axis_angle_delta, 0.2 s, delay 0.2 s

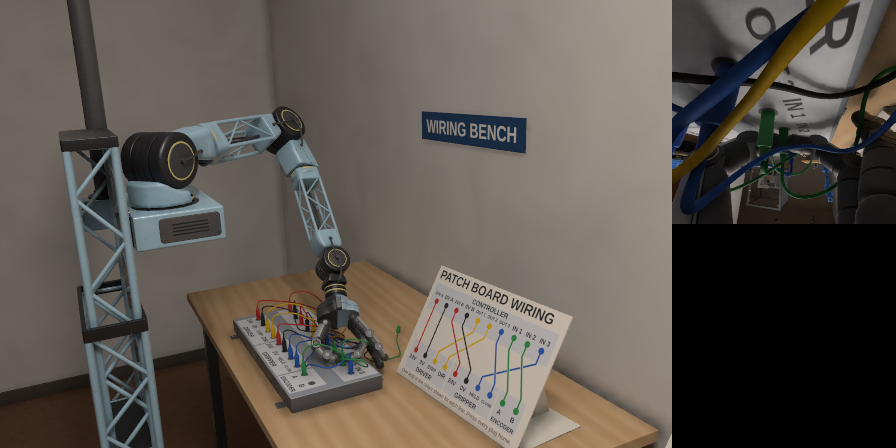R 423 -192 52, -23 -67 -71, 95 -32 -1, 6, tips 0 -16 156, 30 96 175, 0 13 158, -30 101 174. Base. Camera -149 -1488 765, 39 89 -24, 91 -41 -5

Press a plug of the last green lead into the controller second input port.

position: 0.1 -0.1 -0.3; rotation: -0.78 0.53 0.33 0.4; gripper: 0.2; thumb: 0.0 -0.2 0.1; index: 0.0 2.6 -1.7; middle: 0.0 0.2 0.0; ring: 0.0 1.8 -1.3
base: 0.0 0.0 0.0
